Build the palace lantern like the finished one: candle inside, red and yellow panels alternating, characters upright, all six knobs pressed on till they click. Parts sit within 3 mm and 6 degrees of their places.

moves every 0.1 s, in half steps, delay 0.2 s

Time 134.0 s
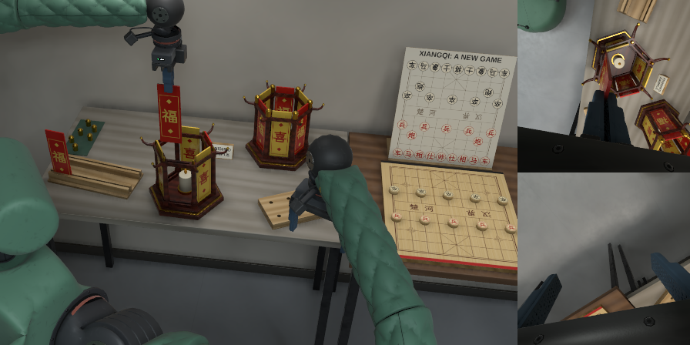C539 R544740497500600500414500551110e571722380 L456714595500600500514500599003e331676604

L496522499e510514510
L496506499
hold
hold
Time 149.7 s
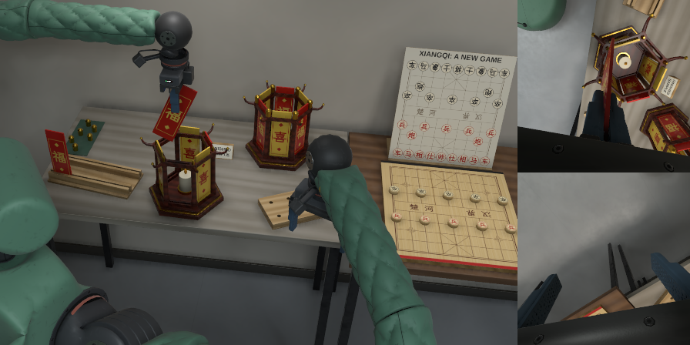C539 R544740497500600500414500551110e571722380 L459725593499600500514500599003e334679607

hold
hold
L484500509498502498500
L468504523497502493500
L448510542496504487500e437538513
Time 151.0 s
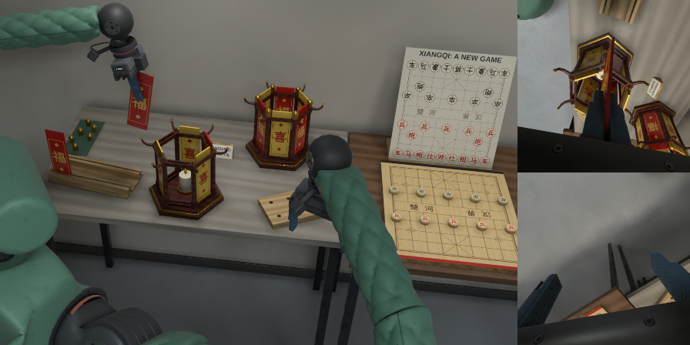C539 R544740497500600500414500551110e571722380 L431732617524597493522501598003e297700608

L441552547498504486500
L458572533500502490500
L472588521499502494500
L486596508e484542501
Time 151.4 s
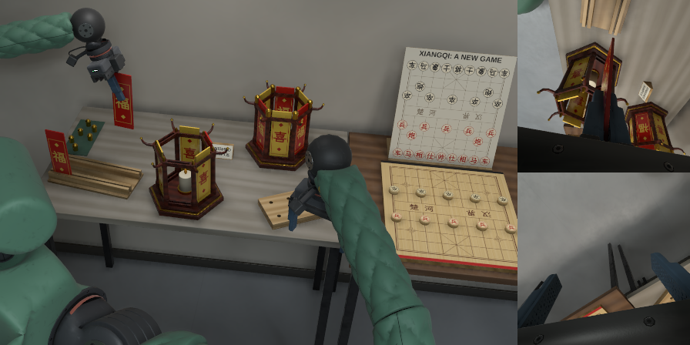C539 R544740497500600500414500551110e571722380 L418742628536593491525500597003e279714605

L496598501e491530503
L498596500e497532506
L498590498e501534508
L498568498e501522506
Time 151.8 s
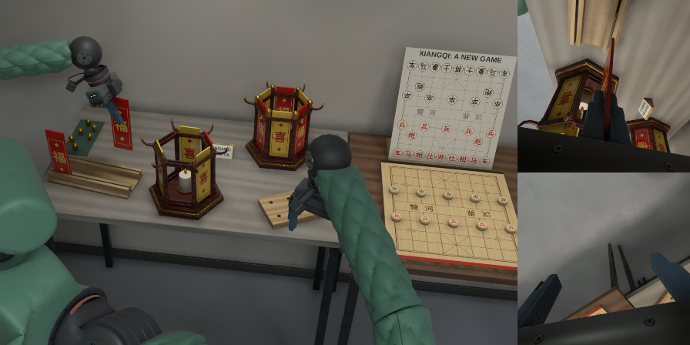C539 R544740497500600500414500551110e571722380 L415764630537592490526500597003e273724604

L498542498
L498520498
L498504500
L498498500
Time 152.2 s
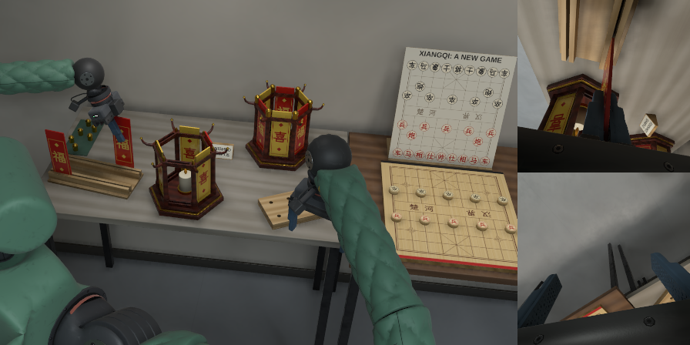C539 R543740497500600500414500551110e571722380 L415778630537592490526500597003e272729604

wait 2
L498498498500500498500
hold
L498504500
L500510500
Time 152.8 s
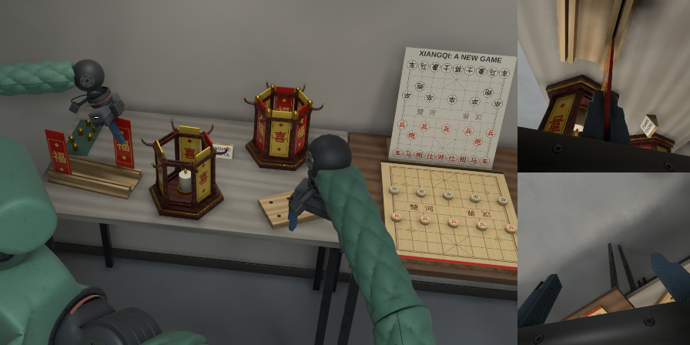C539 R544740497500600500414500551110e571722380 L415779630538592490526500597003e272729604

L500514498
L498512498
L498506500
hold
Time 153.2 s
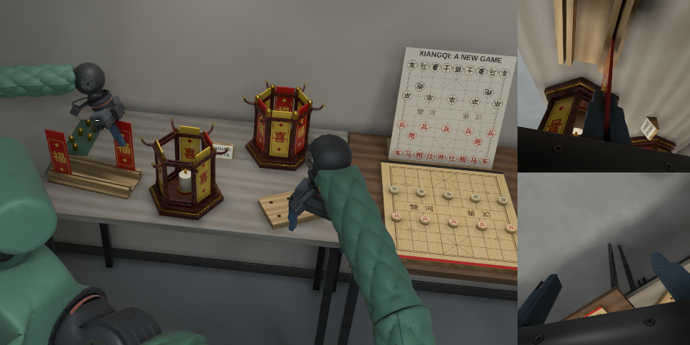C539 R544740497500600500414500551110e571722380 L416781630538592490526500597003e272730605

hold
L498498498
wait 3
L500498498
hold
hold
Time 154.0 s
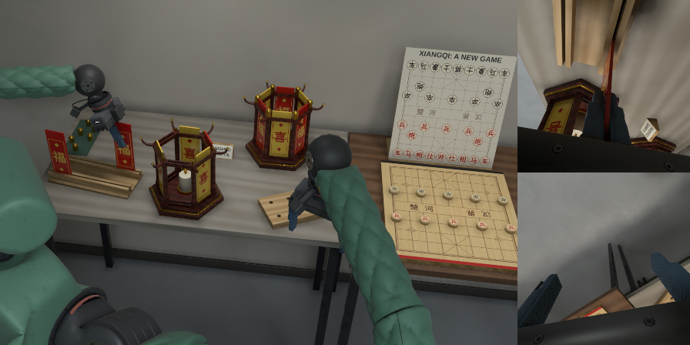C539 R544740497500600500414500551110e571722380 L416782630538592490526500597003e272731605

L498496500
hold
L498500500
L498508498
L498514498
L498516500
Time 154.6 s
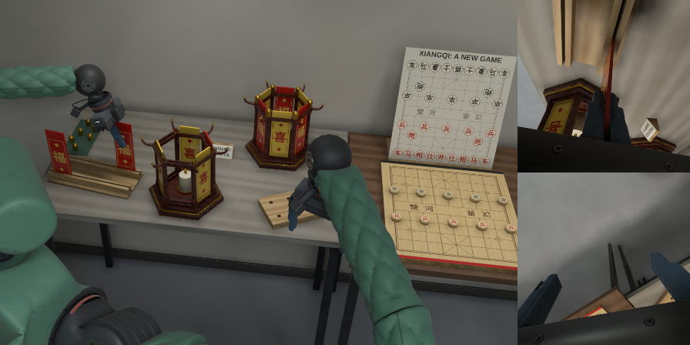C539 R544740497500600500414500551110e571722380 L416782630538592490526500597003e272731605

L498512500
hold
hold
L498498498500500500523
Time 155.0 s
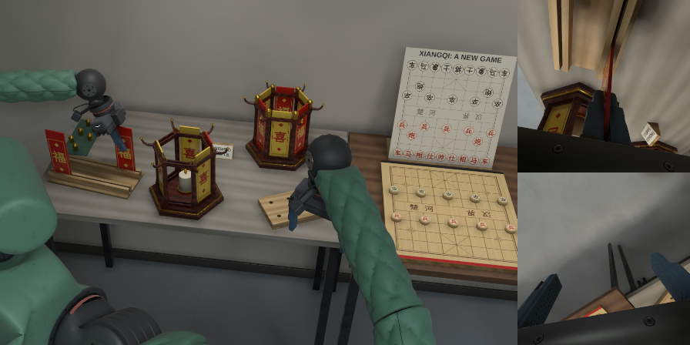C539 R544740497500600500414500551110e571722380 L416786630538592490526500597003e272732605

hold
hold
hold
L496496499
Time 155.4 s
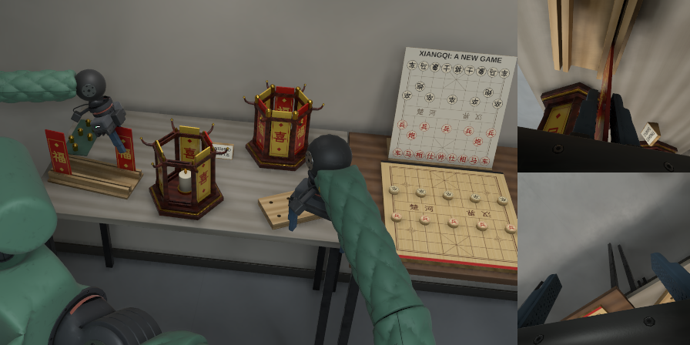C539 R544740497500600500414500551110e571722380 L416786630538592490526500597025e272732605

L492484501
L489468502502500502500e506486501
L489454502504500513500e519470507
L494444499504500521500e536458514
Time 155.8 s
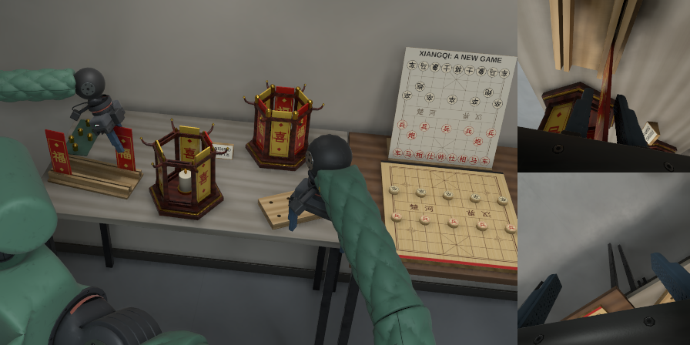C539 R544740497500600500414500551110e571722380 L415784630537592490526500597026e272732605

L500444498507500528500
L502448498509500530500
L505450497509500532500
L503454496507500530500
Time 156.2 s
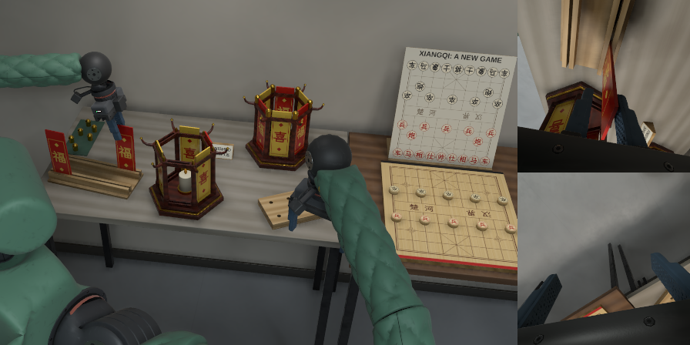C539 R544740497500600500414500551110e571722380 L414773630521598494526500597026e277724606

L500464498506500521500
L498478500503500515500
L498486500
L498494498502500502500
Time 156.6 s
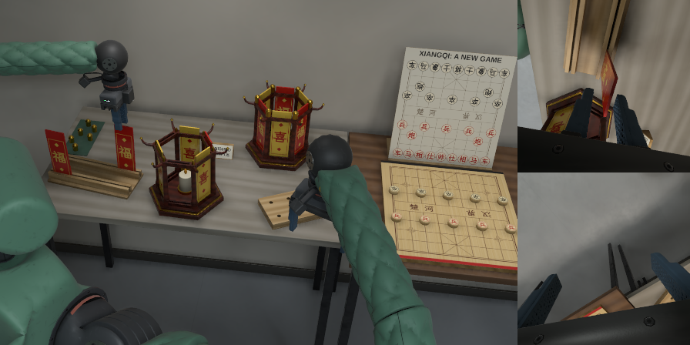C539 R544740497500600500414500551110e571722380 L415765630503600499526500597026e288714609

hold
L498498500500500500500
hold
hold
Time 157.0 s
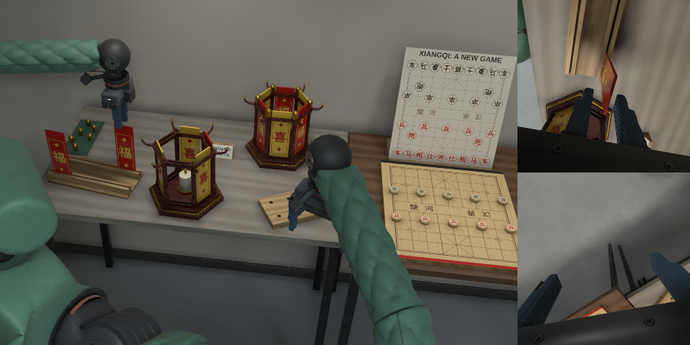C539 R544740497500600500414500551110e571722380 L415764630500600500526500597026e290713610

L498510500e510500504
L500524500500502500500e511504506
L500528500
L498528500
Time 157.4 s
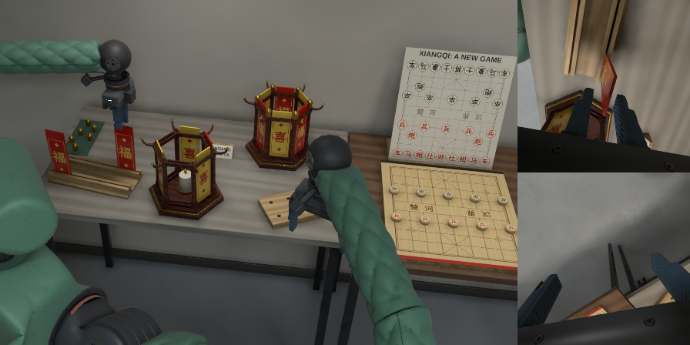C539 R544740497500600500414500551110e571722380 L416765630500600500526500597026e290713610

L496516499
hold
hold
L498498500500500500474
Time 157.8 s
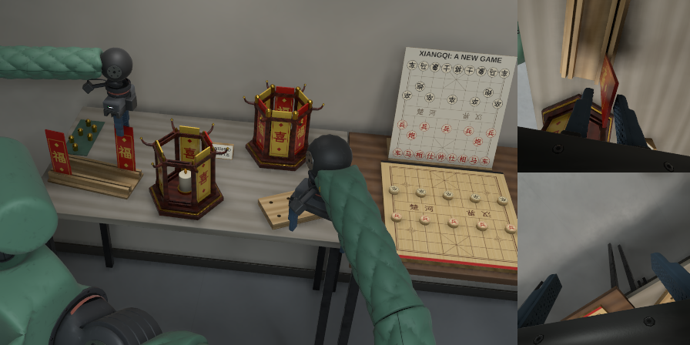C539 R544740497500600500414500551110e571722380 L416770630500600500527500596026e291715611

L498498500
hold
hold
hold
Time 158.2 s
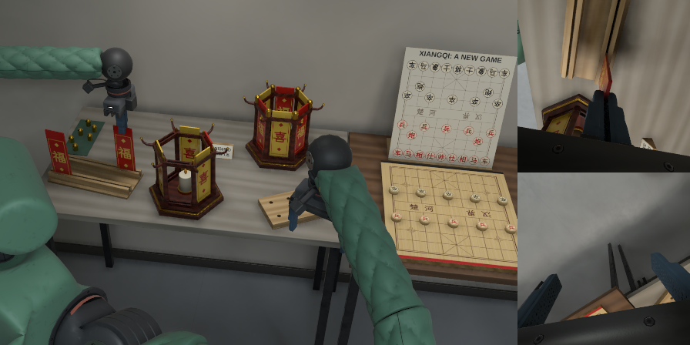C539 R544740497500600500414500551110e571722380 L416770630500600500527500596003e291715611

hold
L498480500
L498462500
L498444498
L498434498e509472495
L496416499e511466494
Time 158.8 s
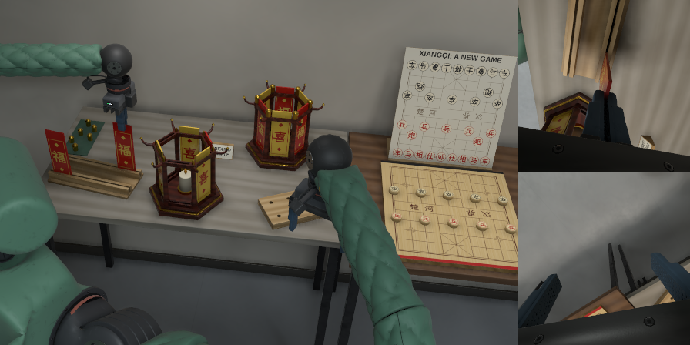C539 R544740497500600500414500551110e571722380 L416766631500600500527500596003e291713610

L496402499e513466494
L498396500e517464495
L500394498e521462496
L510398490e529460497
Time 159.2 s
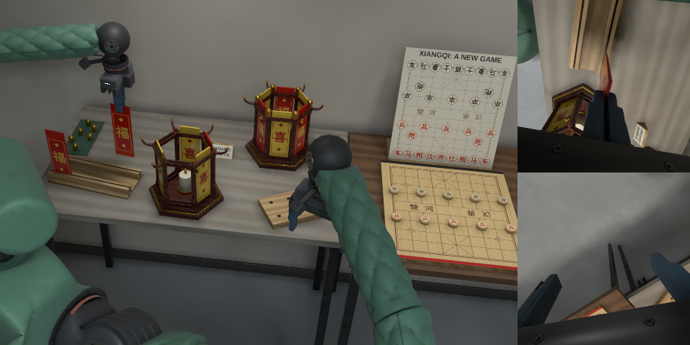C539 R544740497500600500414500551110e571722380 L416749630500600500527500596003e291707608

L520406479500498500500e537456496
L539422462500496500500e551458501
L558438447500494500500e562458503
L570464439500494500500e570460504
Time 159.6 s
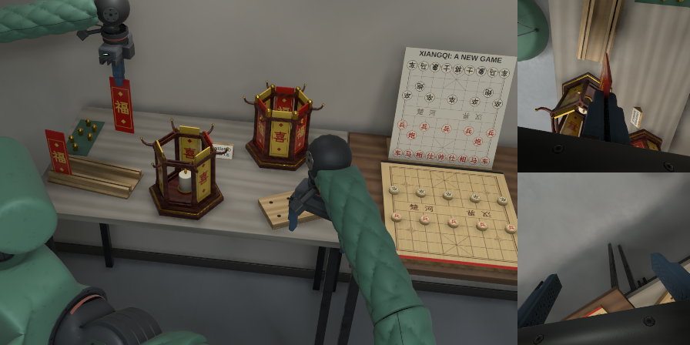C539 R544740497500600500414500551110e571722380 L418727628500600500526500597003e296697607

L575478434500494500500e574464505
L573486434500494498500e574468505
L573486434500494498500e575470503
L575488430500494498500e581470502
